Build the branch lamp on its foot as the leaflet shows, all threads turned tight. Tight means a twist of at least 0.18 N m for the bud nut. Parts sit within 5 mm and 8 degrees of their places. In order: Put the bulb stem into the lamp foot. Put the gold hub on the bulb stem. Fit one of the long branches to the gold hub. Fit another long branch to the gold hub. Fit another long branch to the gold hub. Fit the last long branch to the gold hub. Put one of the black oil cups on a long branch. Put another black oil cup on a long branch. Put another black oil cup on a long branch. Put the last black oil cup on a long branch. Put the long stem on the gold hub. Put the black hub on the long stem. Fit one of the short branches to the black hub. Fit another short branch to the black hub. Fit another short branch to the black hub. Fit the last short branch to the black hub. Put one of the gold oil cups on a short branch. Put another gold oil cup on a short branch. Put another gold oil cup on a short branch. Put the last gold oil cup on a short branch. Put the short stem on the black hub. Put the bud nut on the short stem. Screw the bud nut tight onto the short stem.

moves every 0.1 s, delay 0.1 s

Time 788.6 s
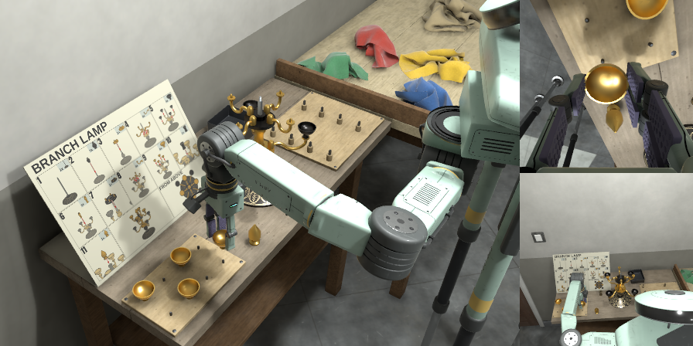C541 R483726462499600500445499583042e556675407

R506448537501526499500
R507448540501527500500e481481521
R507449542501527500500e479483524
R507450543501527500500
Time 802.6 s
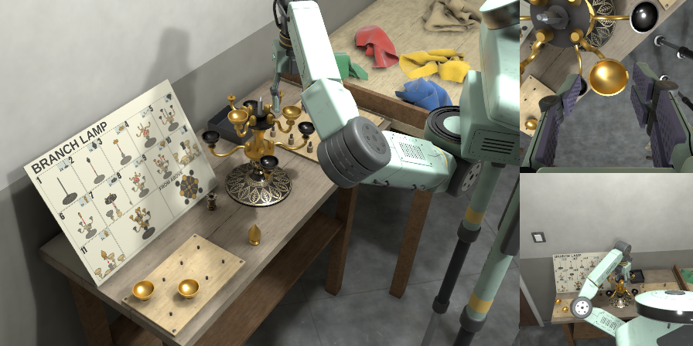C541 R519676516501600501598499518055e541649434

R481490471
R474502459
R469513452
R468519450e512520474
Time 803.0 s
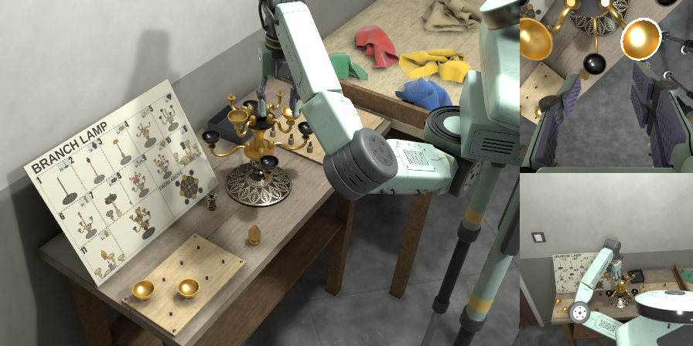C541 R508676500501600502598499518055e544655426

R468523451e521508476
R469525451e521506479
R469527451e515512481
R468529452e515508484
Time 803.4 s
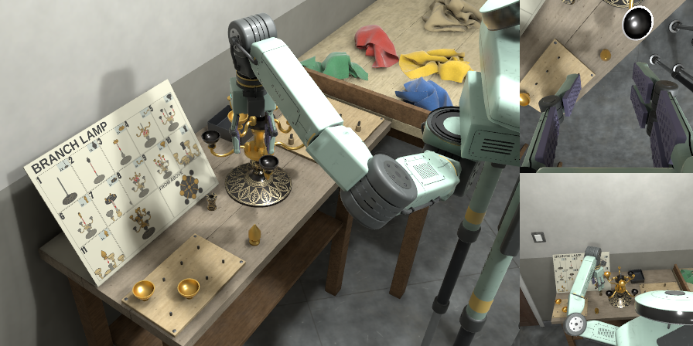C541 R497685482501600501598498518055e550658419

R470530454499500501500e513506487
R470531453
R470533454
R470535454
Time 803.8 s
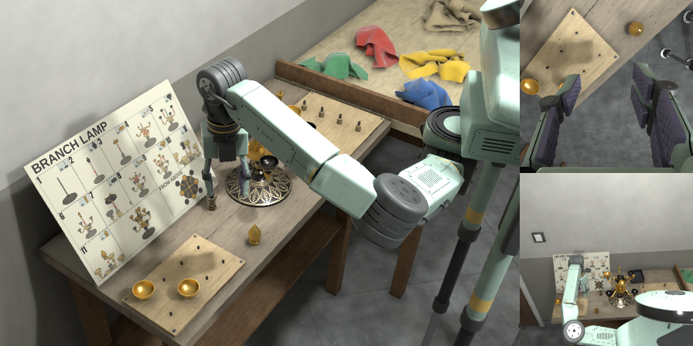C541 R482700460501600501598499518055e554665412

R471537457e502511495
R473538460e502506497
R476537464
R481534472
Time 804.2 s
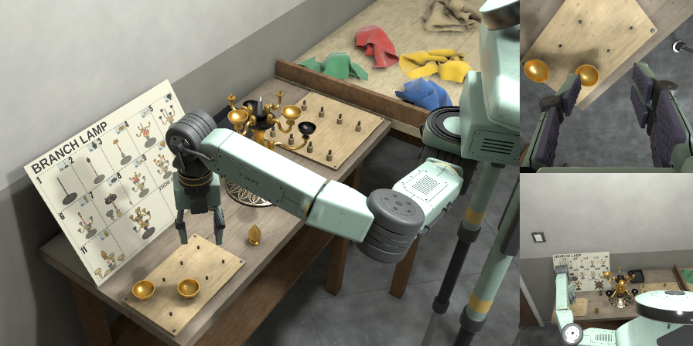C541 R471715442501600501598498518055e553670410

R486533480
R491527488
R495520494
R497513498
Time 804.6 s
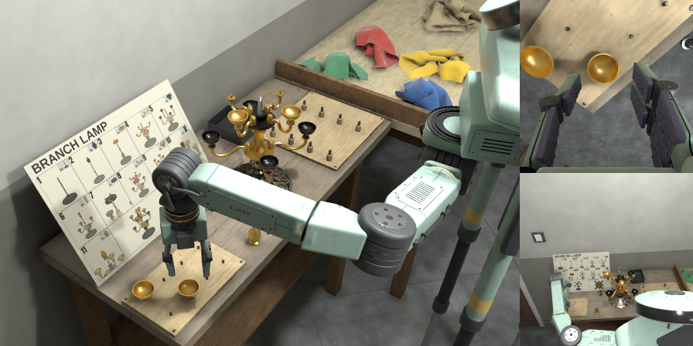C541 R467726436501600501598499518055e552675410

R499506500
hold
R500500500500500501500
hold
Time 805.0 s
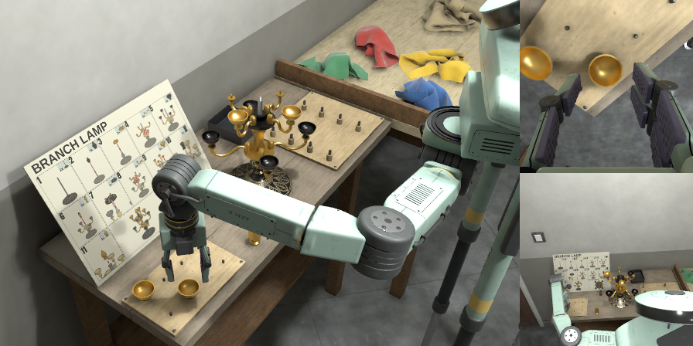C541 R466728436500600501598500518055e552677409

hold
R500507500
R500514500499500500500
R500520499
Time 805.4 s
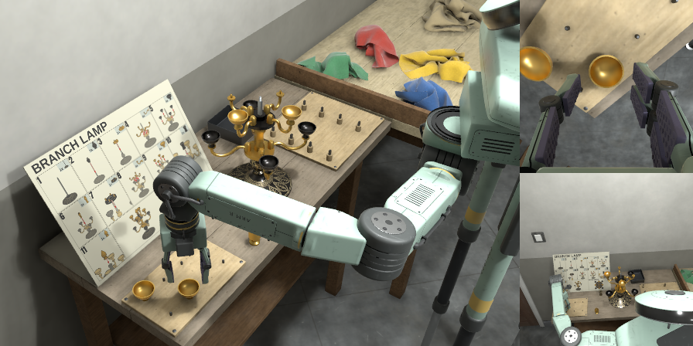C541 R466730436500600501598500518055e552678409

R500521500
R500519499
R500513500
R500507500
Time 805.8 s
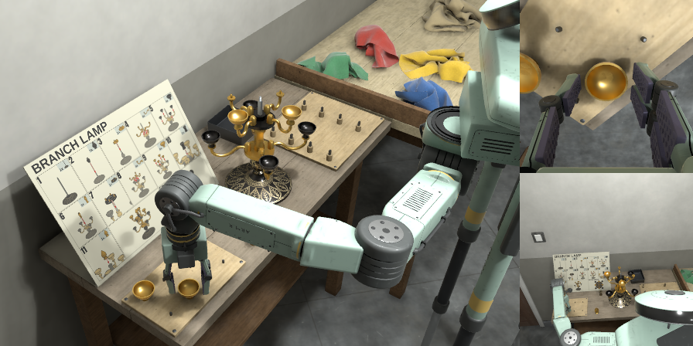C541 R466739436500600500598500518055e552682408

hold
hold
R500500500500500500477
hold
hold
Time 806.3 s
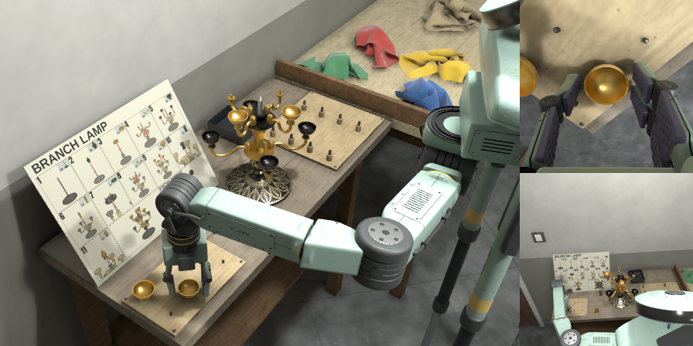C541 R466740436500600500598500518055e552682408

hold
hold
hold
hold
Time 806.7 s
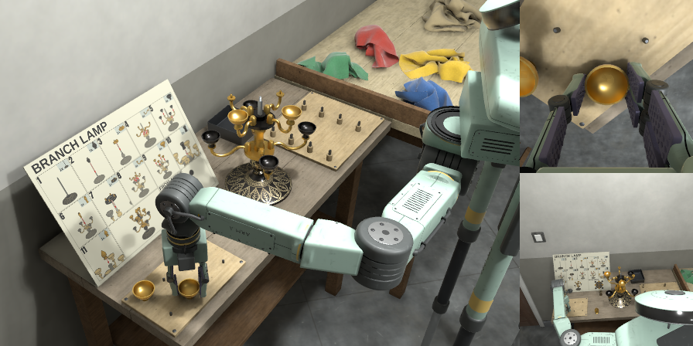C541 R466740436500600500598500518042e552682408

hold
hold
hold
R500492500
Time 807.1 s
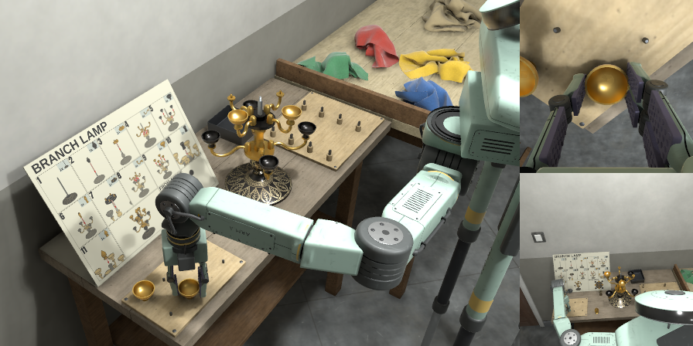C541 R466740436500600500598500518042e552682408

R501482500
R501470502
R502461506
R504453516
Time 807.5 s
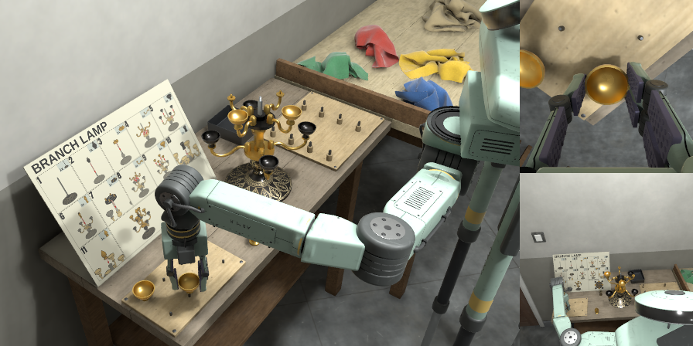C541 R467733436500600500598500518042e553679408

R507450526
R508448535
R509451540499500499500
R509453544
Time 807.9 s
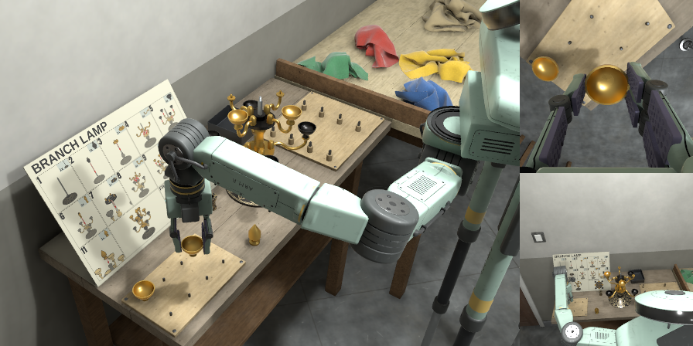C541 R469713446499600500598501518042e552668412

R509457545
R509459548
R509461550500500499500
R509464552
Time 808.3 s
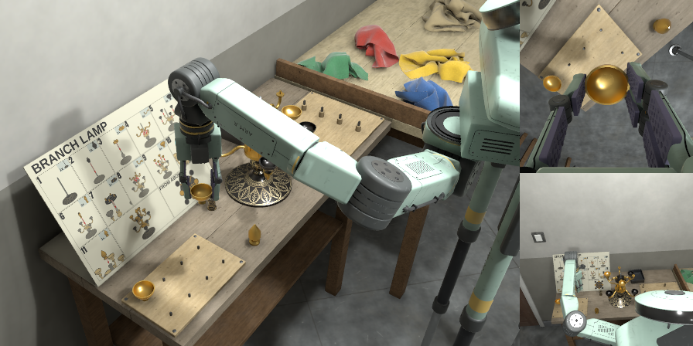C541 R473694465500600499598500518042e547658421

R509466553
R508469555
R509471557
R508475559500500499500
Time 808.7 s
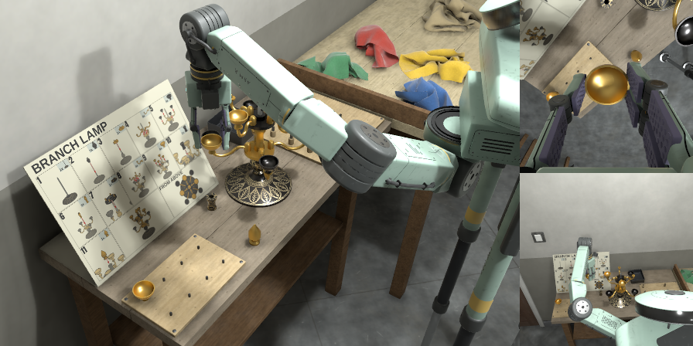C541 R478678490501600498598499518042e540647437

R508478559
R508483560
R508488561500500500500e484495543
R508495558e483500542
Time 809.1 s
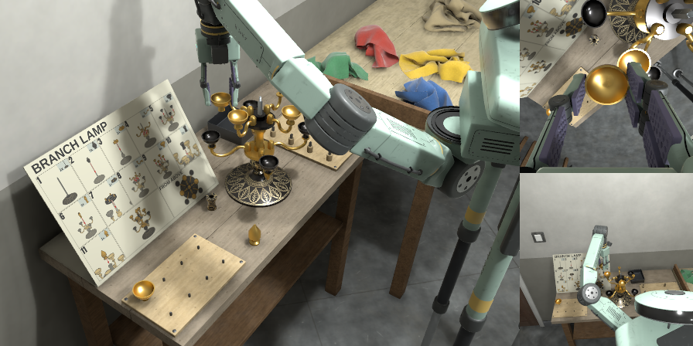C541 R481669515502600498598498518042e533642456

R506502553
R504509543500500500500
R503514530
R502516517
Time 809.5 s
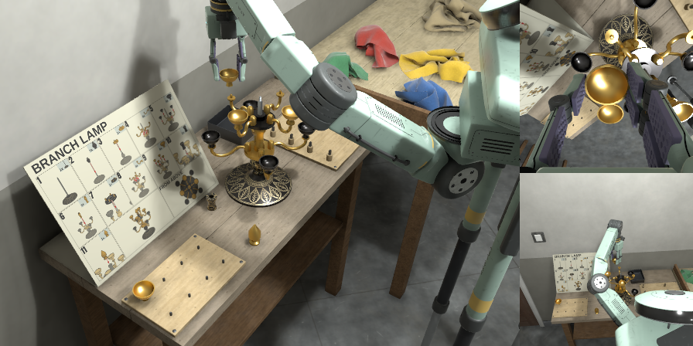C541 R484670535503600497598498518042e529643467

R501515508
R500509502
R500503500
hold
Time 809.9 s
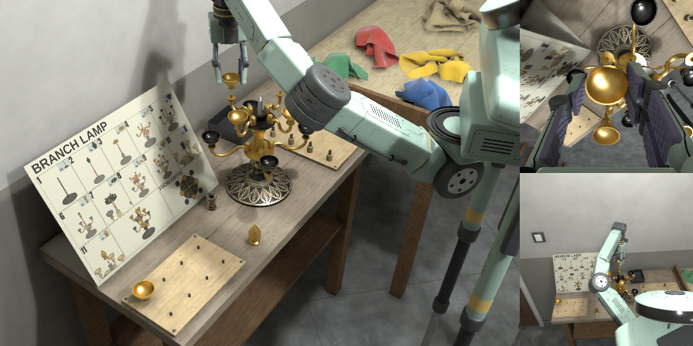C541 R485676539502600497598498518042e528645469

hold
hold
R500502501
R500504502
R499505503
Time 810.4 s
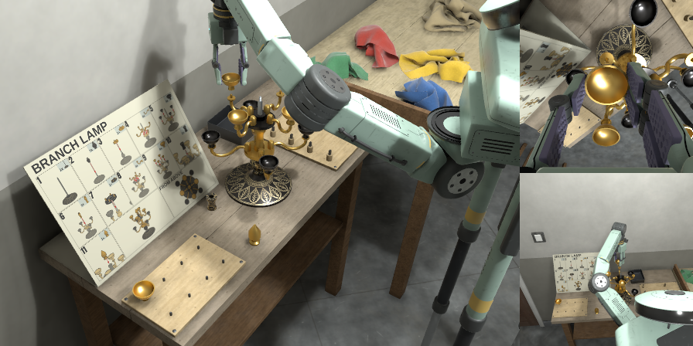C541 R485676540503600498598498518042e528645469

R499505503
R499505503
R500505503499501500500
R500504503
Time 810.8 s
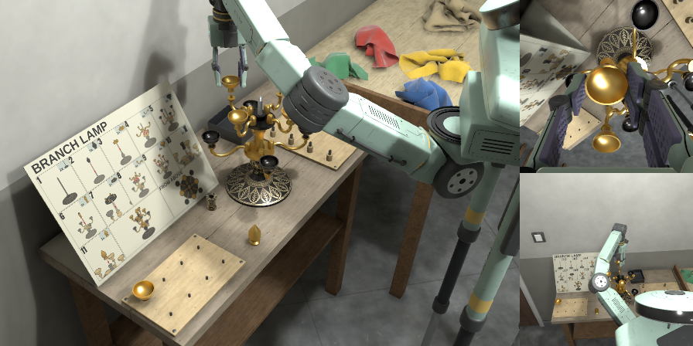C541 R484678541503600497598498517042e527646470

R500504503
R500505502
R500506501
R500505500
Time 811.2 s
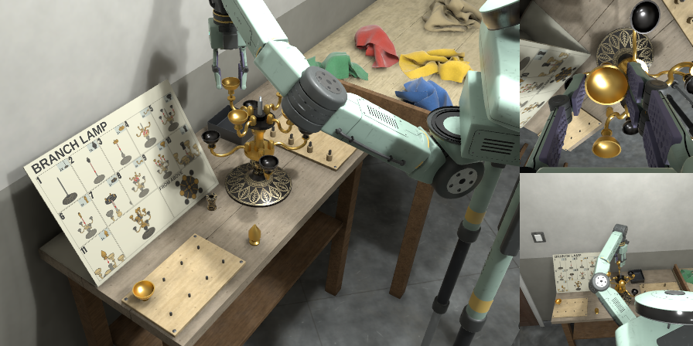C541 R484681542503600497599498517042e526647470

R500505500
R500505500
R500506499
R500505499
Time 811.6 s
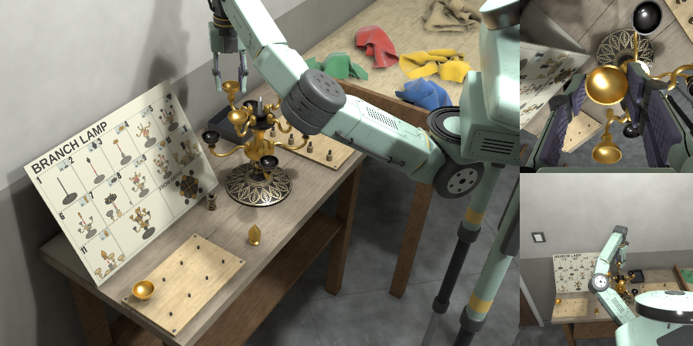C541 R484683542503600497599498517042e526648469

hold
R500501500
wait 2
R500501500500500500513
hold
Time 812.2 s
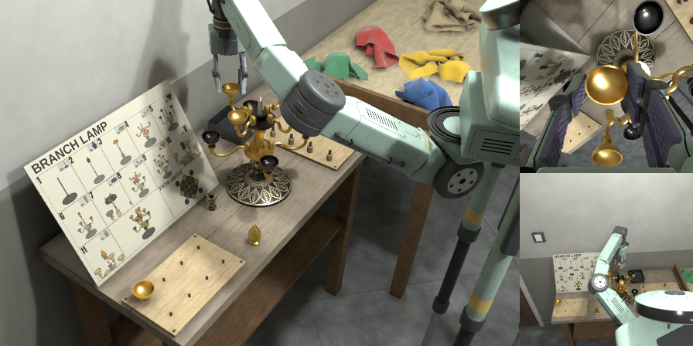C541 R484683542503600497599498517042e526648469

hold
hold
R500497500
R500490500
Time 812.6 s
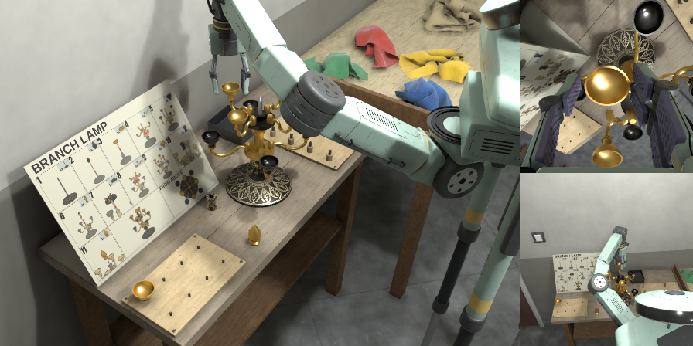C541 R484684542503600497599498517055e526649469

R499481499
R495473493
R490473482501500501500
R484478464501499502500
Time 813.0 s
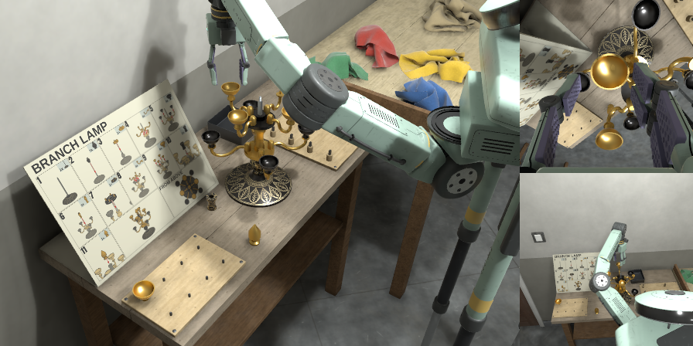C541 R483675540503600497599498517055e527646471

R480488449501499503500
R478499442501500503500
R478507440501500503500
R478513439500500502500
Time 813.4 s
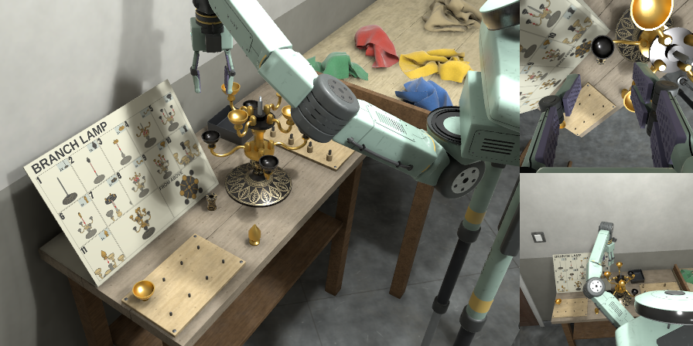C541 R474671519498600499598502517055e530645460

R479517441
R479522441499500501500
R480525442
R481526444
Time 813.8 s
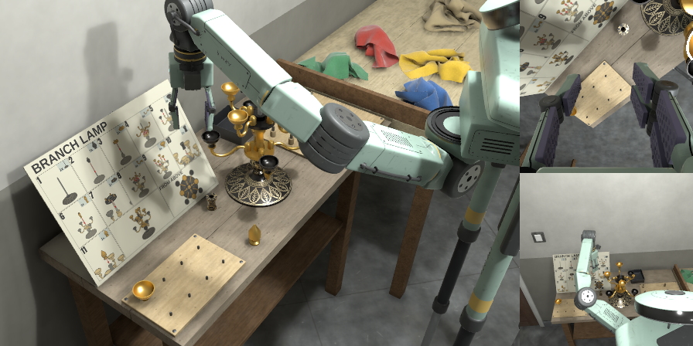C541 R465679494497600499598504517055e533650444

R481528446
R481531446
R481533447
R482535448
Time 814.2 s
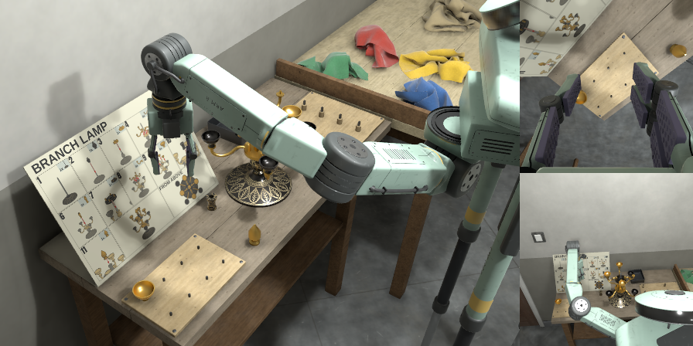C541 R456693468497600499598503517055e536660432

R482537449500500499500
R483538452
R483540455500499499500
R485540460500499499500
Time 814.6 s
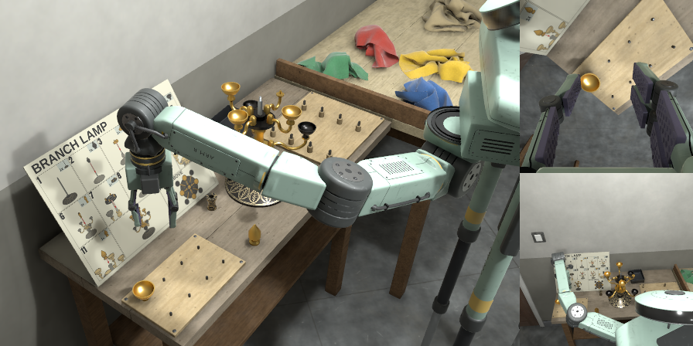C541 R449708449498600499598502517055e535667428

R487538466500500499500
R491535474
R494529482500500500500
R497523490
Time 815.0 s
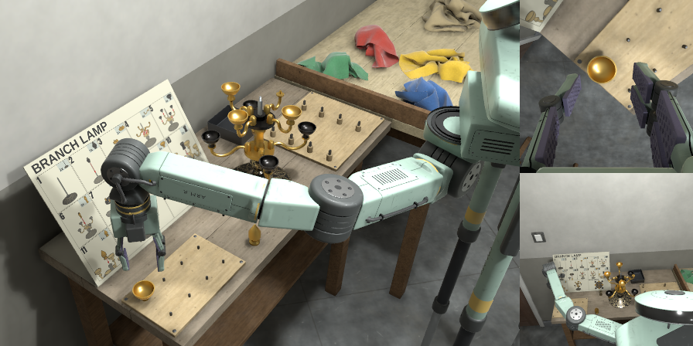C541 R444723436500600500598500518055e533675428

R498515496
hold
R500501500
hold
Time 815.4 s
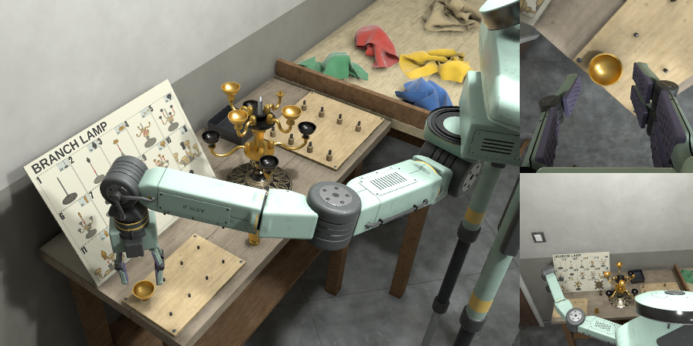C541 R444729434500600500598500518055e533679427

hold
R499507500
R499514500
R499520500
R500522500
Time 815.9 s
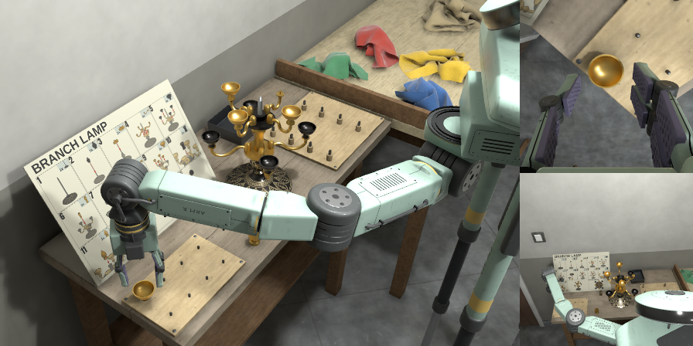C541 R443731434500600500598500518055e533680426

R500518500
R500513501
R500507501
hold
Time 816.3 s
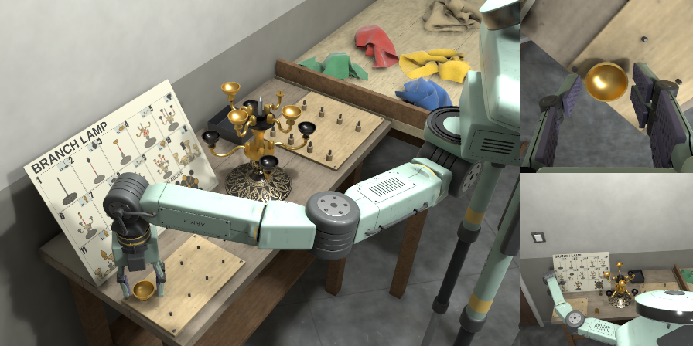C541 R443739434500600500598500518055e533684425

hold
R500500499500501500477
hold
R500500500
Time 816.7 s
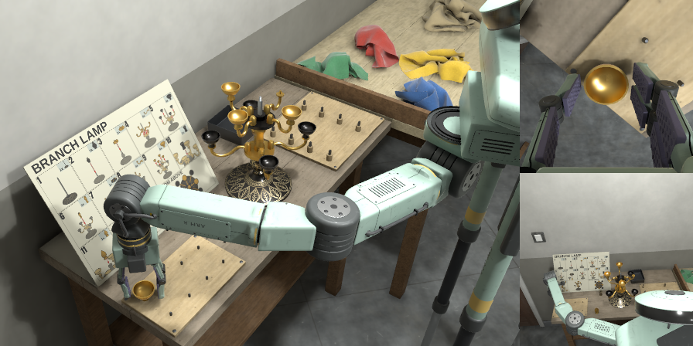C541 R443740434500600500599500517051e533684425

hold
hold
hold
hold
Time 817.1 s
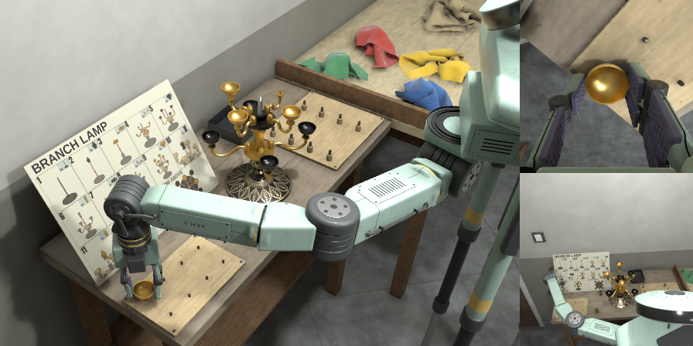C541 R443740434500600500599500517043e533684425

hold
hold
hold
R500491500
R500481500
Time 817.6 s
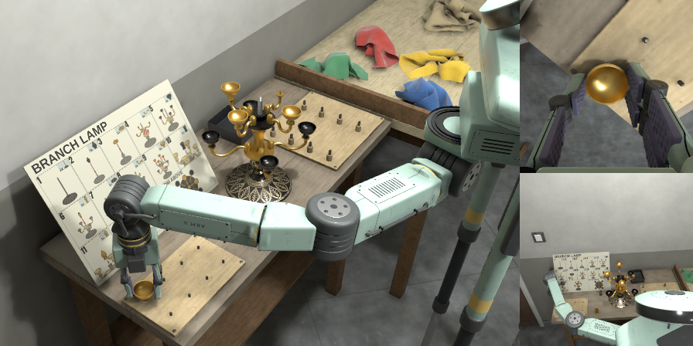C541 R443740434500600500599500517042e533684425

R501467498
R501458497500500501500
R502446502499500503500
R503440510498500505500
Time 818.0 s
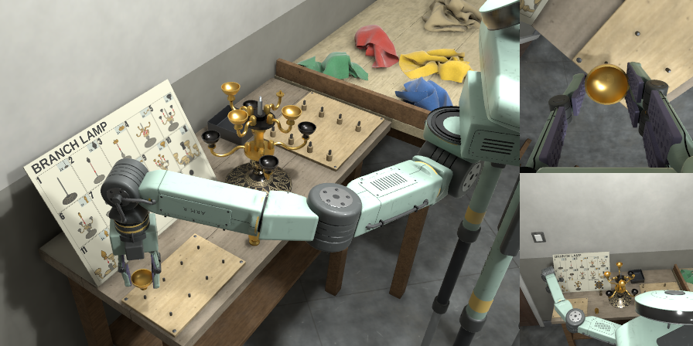C541 R443727433499600500598501517042e533678426

R505439522498500507500
R506442531498500508500
R508449539498500510500
R510454546499500511500
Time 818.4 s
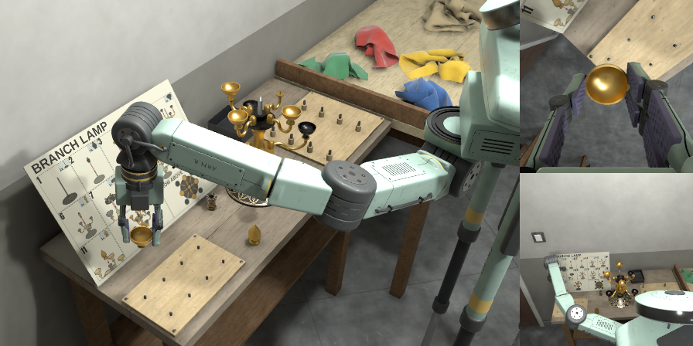C541 R446699443487599496598513517042e539662426

R513458550500500510500
R515463552502500509500
R518467556502500508500e503491503
R521471557503501507500e499494505
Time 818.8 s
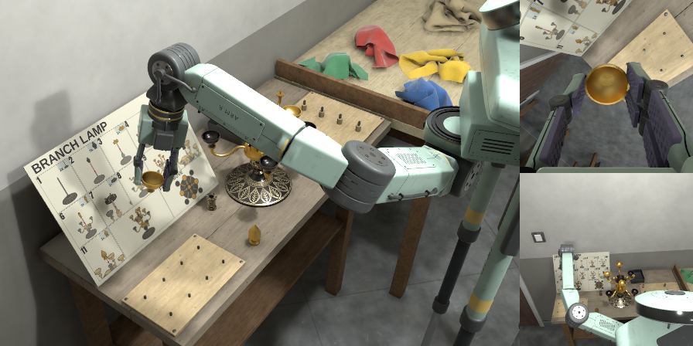C541 R451684462474597496595526517042e543655427

R523475556503501505500e499491508
R526477558504501503500e497489512
R529481558504500501500e489498514
R531484557504500499500e487498517
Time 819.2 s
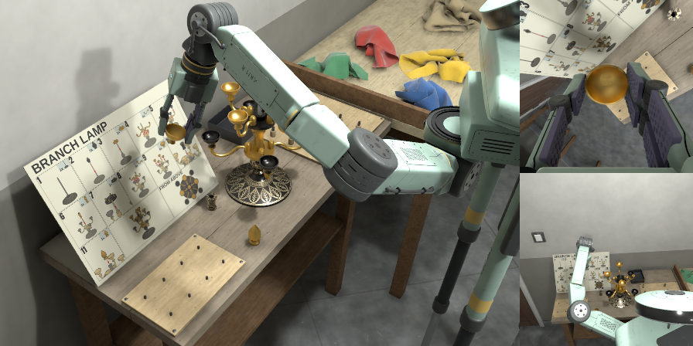C541 R463672489466594501593533518042e541651431

R534488556504501497500e489493521
R537491555503501495500
R540494554502501492500
R542497553501500490500
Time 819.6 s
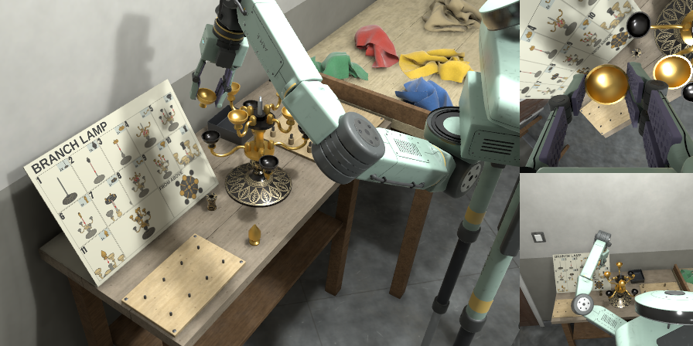C541 R478667513470595506594528519042e537647441

R545501550500500489500
R547504547498500488500
R546507541497500488500
R544510537496500488500e482506532
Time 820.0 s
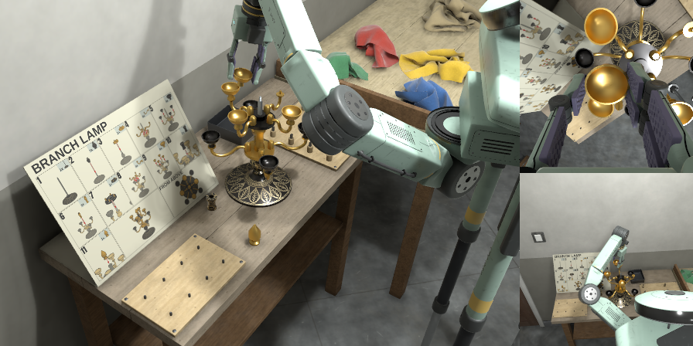C541 R495667531484599504597515519042e534644451

R538513528496500490500e482512526
R530515520497500493500
R522514511498500496500
R515512505
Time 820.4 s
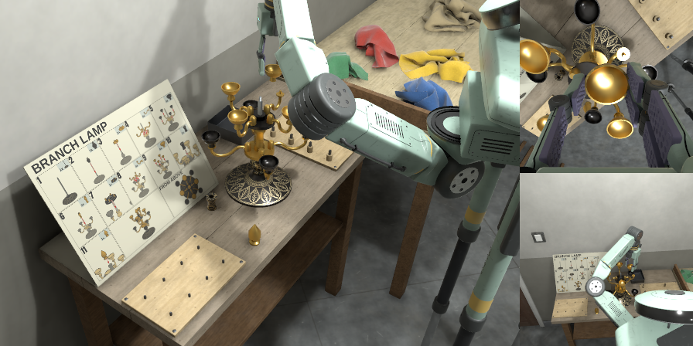C541 R511672543497600498598503518042e529646462

R506507501500500499500
R501502500500500499500
hold
hold
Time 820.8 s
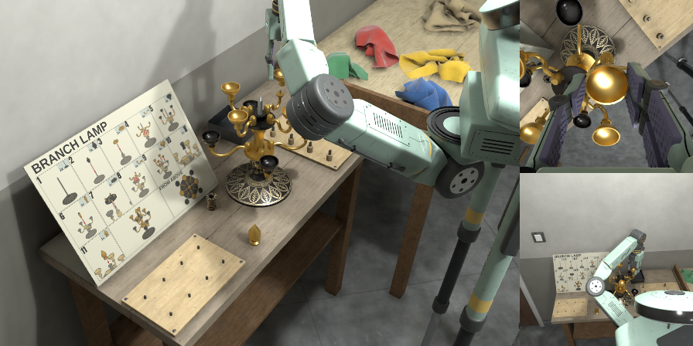C541 R515675545499600498598501518042e528646463

R500501500
R499503501
R499505502
R499505503
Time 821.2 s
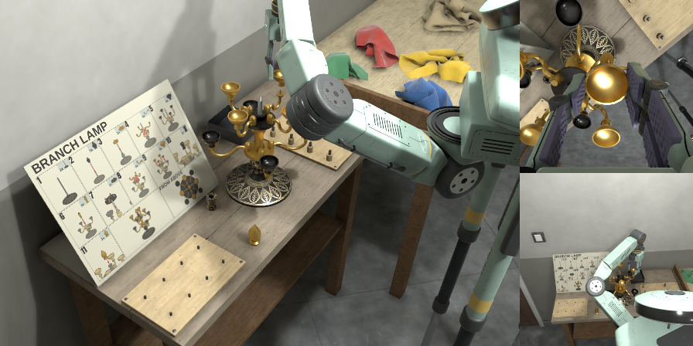C541 R515676545499600498598501518042e528647463

R499505503
R500505503
R500505503
R499505503500501499500
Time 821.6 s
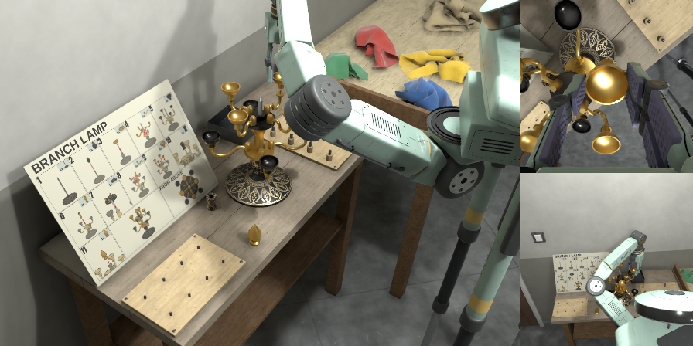C541 R515678546499600498598501518042e528647463

R499505502
R500505501
R500505500
R500504500
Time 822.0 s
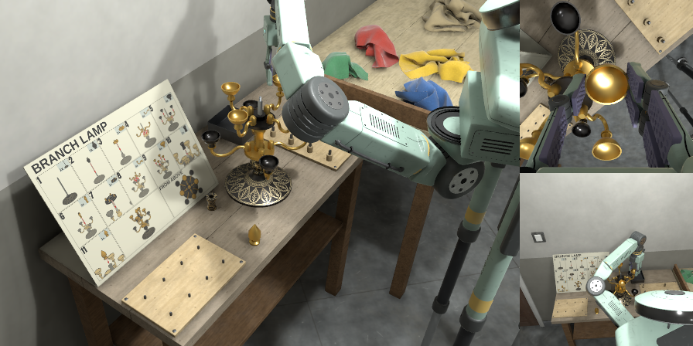C541 R514681547500600497599501517042e527649464

R500505500
R500505500
R500505500
R500504500
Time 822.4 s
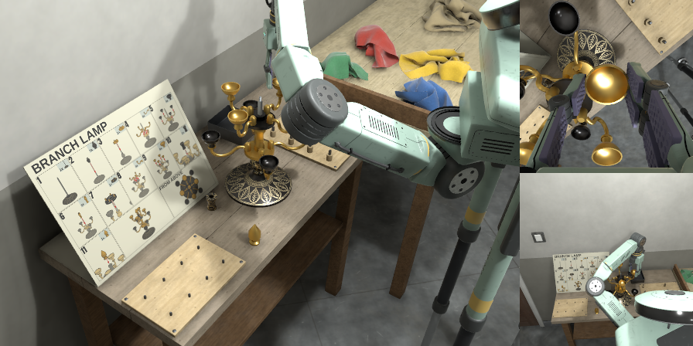C541 R514683547500600498599500517042e526650463

hold
hold
R500501499500500500513
hold
hold
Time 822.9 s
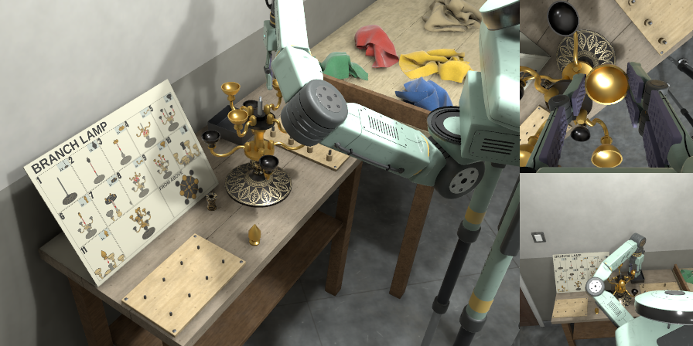C541 R515684547500600498599501517043e526650463

hold
R500497501
R500490501
R499484499501499500500
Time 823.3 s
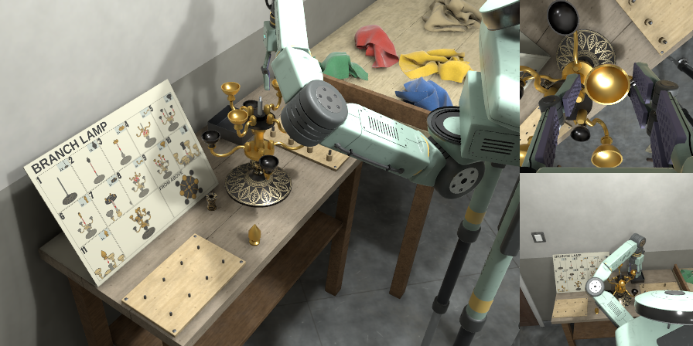C541 R514683547500600498599501517055e526650463

R496482493504498501500
R491482484506496501500
R483484471509495502500
R476486460512494503495
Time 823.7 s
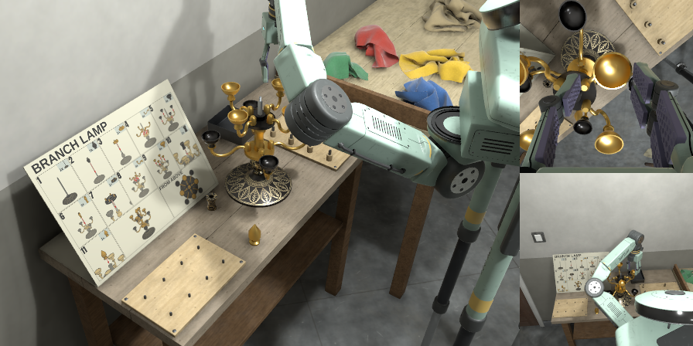C541 R512675542499600504598500521055e529649455

R472488450513493503500
R469491444512493503492
R468497443512494504500
R468503443511494504496
